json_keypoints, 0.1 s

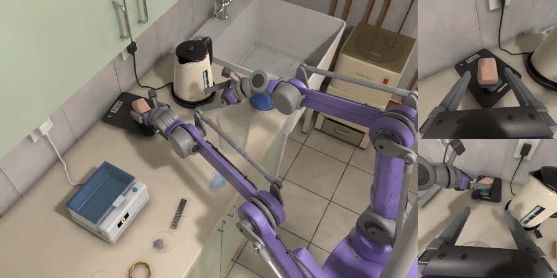R 615 -247 178, 79 19 -58, 24 -97 0, 80. L 813 -164 100, 75 -39 -53, -46 -89 0, 80. Camera 106 551 1180, 32 -52 -79, -86 -52 -1
{"right": {"points": [520.0, -270.3, 247.9, 603.2, -198.4, 178.7, 626.7, -295.5, 178.2]}, "left": {"points": [723.0, -117.3, 162.9, 790.3, -208.8, 99.7, 836.5, -120.0, 99.6]}}

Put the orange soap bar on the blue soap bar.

{"right": {"points": [519.5, -270.2, 248.2, 602.8, -198.3, 178.9, 626.3, -295.5, 178.5]}, "left": {"points": [698.3, -104.2, 197.2, 765.7, -195.7, 134.0, 811.9, -107.0, 134.0]}}
